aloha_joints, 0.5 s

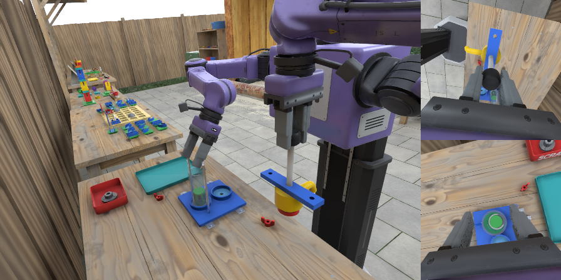R joints 90 43 84 130 -98 -97 -66, 462 -74 187, 55 8 -83, 13 -99 -1, 66. L joints 138 66 70 133 81 118 123, 335 212 328, 0 0 -100, 99 14 0, 31. Torso joints 713. Base. Camera 616 547 525, -30 -86 -41, -92 37 -10
[2.417, 1.156, 1.221, 2.322, 1.409, 2.059, 2.149, 0.33, 1.574, 0.751, 1.473, 2.273, -1.711, -1.685, -1.159, 0.70, 0.713, 0.000, 0.000, 0.000]

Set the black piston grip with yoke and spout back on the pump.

[2.249, 0.625, 1.383, 2.057, 1.572, 1.841, 2.492, 0.00, 1.572, 0.597, 1.554, 1.752, -1.363, -1.660, -1.148, 0.32, 0.715, 0.000, 0.000, 0.000]
